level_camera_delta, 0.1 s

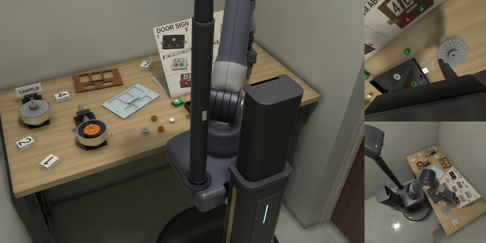R 240 907 1366, -1 100 0, 97 1 25, 67. Base. Camera 994, 0 64 76, 100 0 0

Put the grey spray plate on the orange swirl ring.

R552514507500509499500 B500500500
